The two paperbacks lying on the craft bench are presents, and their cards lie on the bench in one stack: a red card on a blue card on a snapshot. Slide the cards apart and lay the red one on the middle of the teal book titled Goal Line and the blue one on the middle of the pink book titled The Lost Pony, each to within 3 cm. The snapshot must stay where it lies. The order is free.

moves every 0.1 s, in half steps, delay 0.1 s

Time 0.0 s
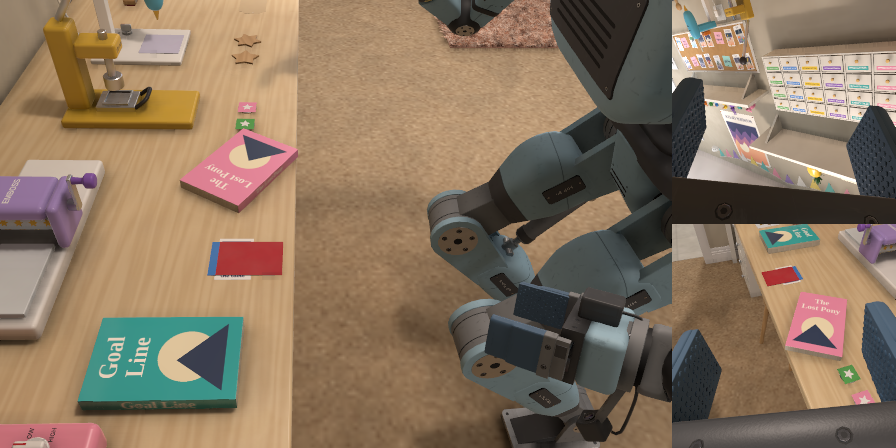C544 R506598517471520406405481525094e588653593 L549622343416520551446460426094e646671377

hold
L496502506498500500500
L489504515494500502500
L476508532490500503500
L462514549484500503500
L453520564476498506500
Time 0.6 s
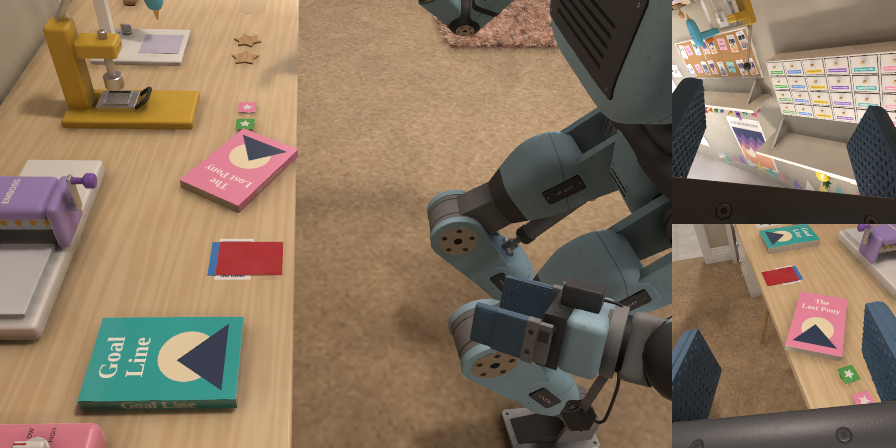C544 R506598517471520406405481525094e588653593 L544624350416522549446454429094e645671381

L448522572472498506470
L444526577472500506500e482508548
L444528577470500506500e487506539
L444528577468500505500e508498505
L446528576468502505500e506498500
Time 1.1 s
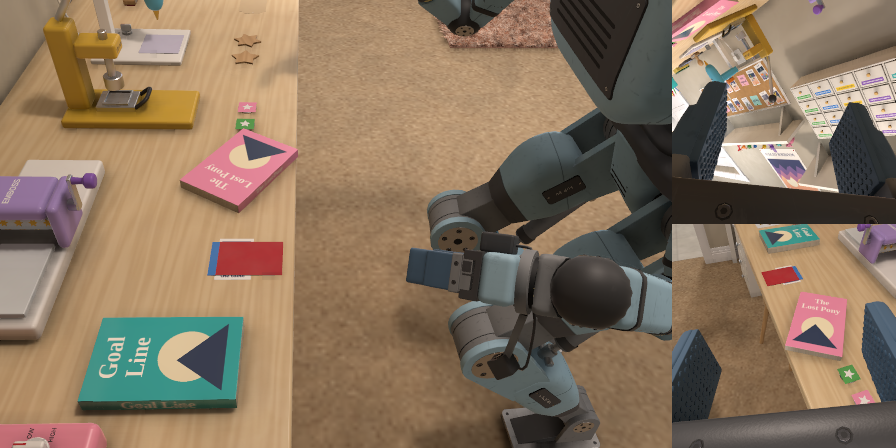C544 R506598517471520406405481525094e588653593 L528631371414529541451433445064e643673390

L446532574468502505500
L444534575466502505500e490502503
L446536574464504505500e493500485
L448540572462504505500e482504501
L448544572460504503500
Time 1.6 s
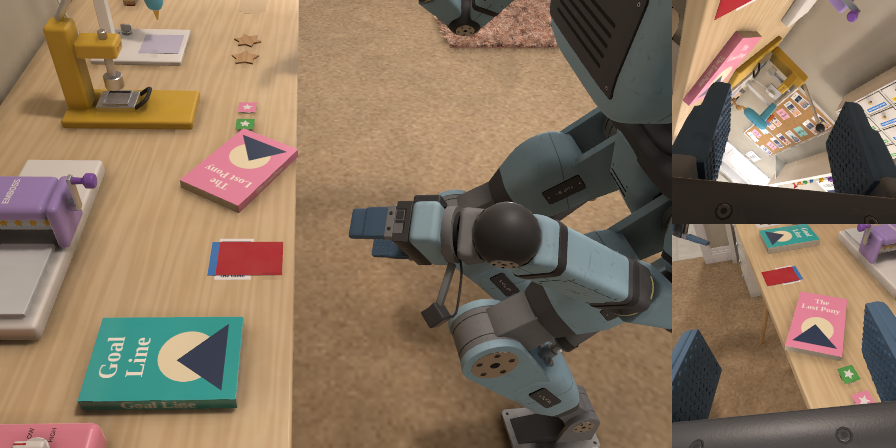C544 R506597516471520406405481525094e588653593 L513641392413537533453416472064e639673391

L448546572460506501500
L451544566460506501500
L456544558460506501500e472502506
L467536545468506501500e477502490
L480524528480504500500e485500493
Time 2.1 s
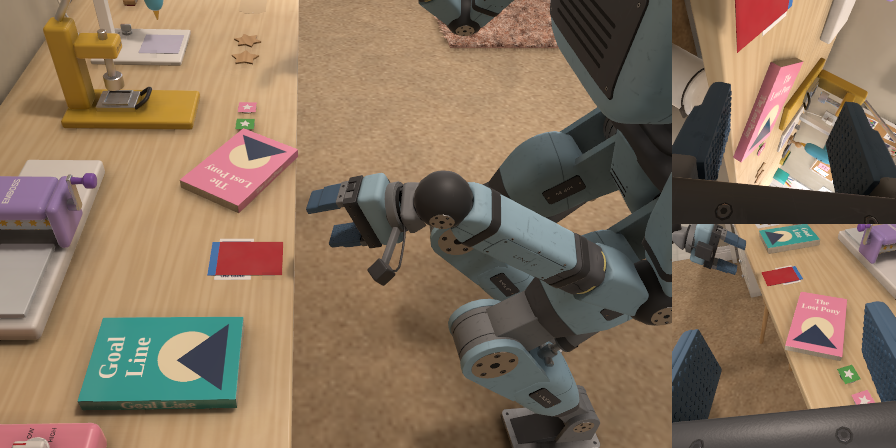C544 R506598517471520406405481525094e588653593 L501652409414546522455411507064e631674395

L491514515490502499500
hold
hold
hold
L498500500
Le497500490
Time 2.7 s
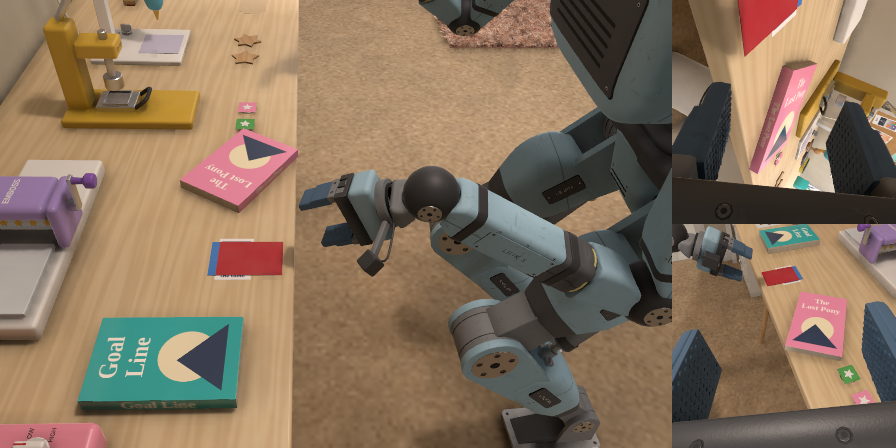C544 R506598517471520406405481525094e588653593 L499654411414547521454412511064e630674395

Le497500458
Le494496428
Le492492418
Le489488417
Le485486417
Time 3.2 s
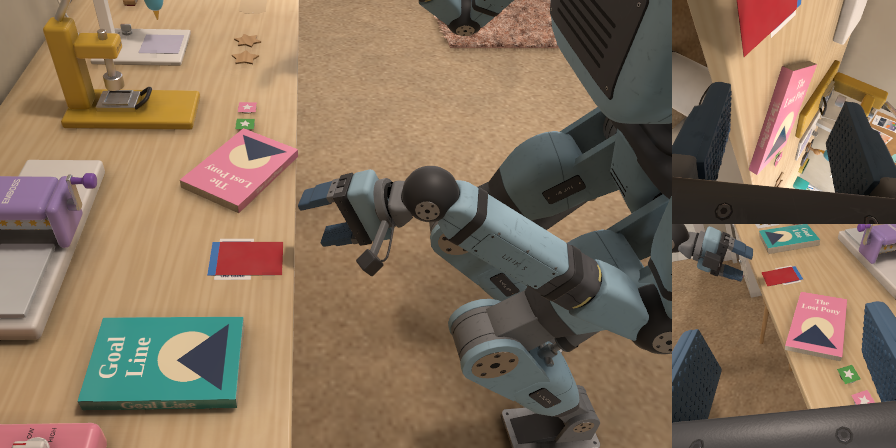C544 R506598517471520406405481525094e588653593 L499654411414547520454412511064e627673378

Le484482419
Le482478421
Le480476423
L500502498e481478435
L498512496500498502500e496490472
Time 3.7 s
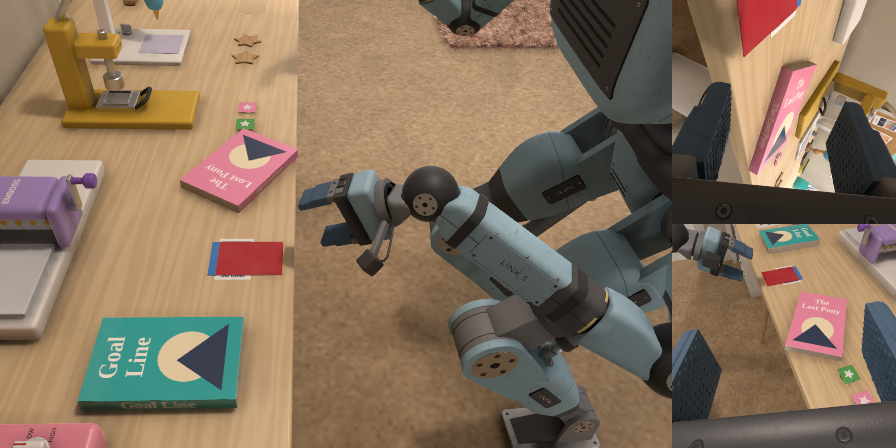C544 R506598517471520406405481525094e588653593 L499654411414547520454412511064e622667357

L492524495500492506500e513506513
L485542493501484512500e528518548
L481560487501478514500
L477570484501474518500
L473572482501474518500
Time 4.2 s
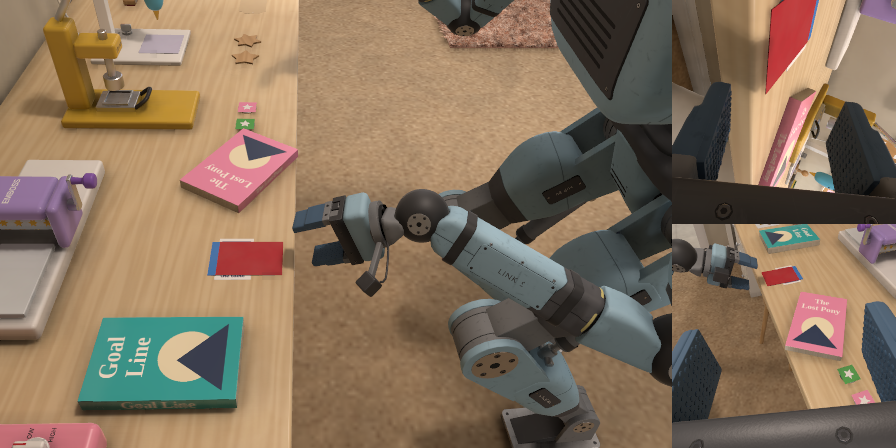C544 R506597516471520406405481525094e588653593 L494667408407537506464407503064e630672372

L467558489501482512500
L461538493500490506500
L466520497
L476510498e478500506
L488506499e488500499
